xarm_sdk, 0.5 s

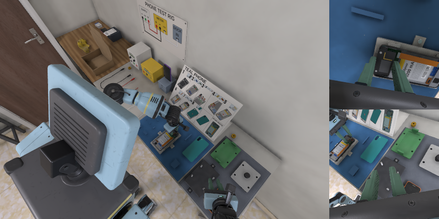R 370 -370 208, 58 40 -71, 57 -82 0, 22. L 508 -45 43, 0 -1 -100, -99 15 0, 33. Base. Camera 191 -296 945, 38 37 -85, 64 -77 -5
right.set_servo_cartesian([369.8, -370.4, 208.1, 179.9, -45.0, 34.9])
right.set_gripper_position(174)
left.set_servo_cartesian([508.1, -44.5, 43.3, -179.9, -0.8, -98.7])
left.set_gripper_position(257)
base.move(0.0, 0.0, 0.0)

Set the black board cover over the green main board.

right.set_servo_cartesian([369.8, -370.1, 208.2, 179.9, -45.0, 34.9])
left.set_servo_cartesian([506.0, -46.0, 39.2, -179.9, -0.8, -98.7])
left.set_gripper_position(247)
base.move(-0.1, 0.0, 0.0)
